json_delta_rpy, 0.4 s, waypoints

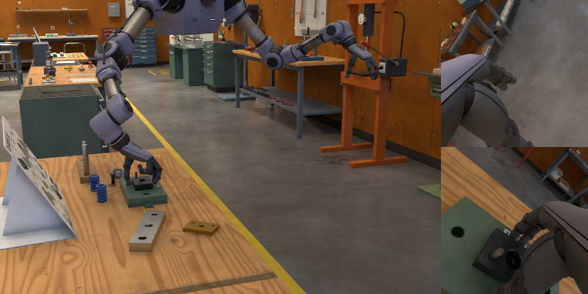R 291 -607 47, 2 0 -100, 59 81 1, 68, tips 15 5 125, 24 88 126, 5 88 125, -11 40 65, -27 38 58. L 593 425 293, 0 0 -100, -100 0 0, 96, tips 15 12 123, 26 -105 124, 5 -106 125, -16 -106 122, -40 -102 103. Base. Camera 1474 -1772 571, -58 78 -25, 80 59 -1

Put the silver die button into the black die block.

{"right": {"position": {"x": 0.0, "y": 0.0, "z": 22.0}, "grip": 0.70, "thumb": {"thumb_x": 0.1, "thumb_y": -0.4, "thumb_z": 0.0}, "index": {"index_x": -0.1, "index_y": 0.4, "index_z": 0.0}, "middle": {"middle_x": 0.0, "middle_y": 0.7, "middle_z": -0.2}, "ring": {"ring_x": -0.2, "ring_y": -0.1, "ring_z": 0.5}, "little": {"little_x": -0.2, "little_y": -0.4, "little_z": 0.6}}, "left": {"position": {"x": 0.0, "y": -0.1, "z": 0.1}}}
